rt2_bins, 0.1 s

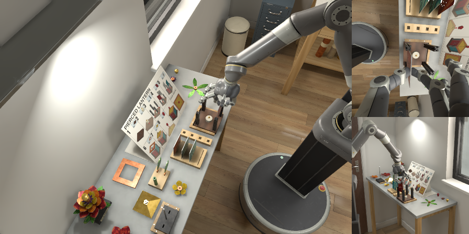R 254 -502 1065, 5 -12 -99, 38 -92 12, 0, tips 0 -11 175, 30 95 177, 0 8 177, -30 94 176. Base. Camera 937 -63 2154, -36 -41 -84, -72 69 -3

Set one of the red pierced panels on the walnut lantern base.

0 128 128 115 128 128 128 255 128 128 128 128 128 128 128 128 128 128 128 128 128 128 128
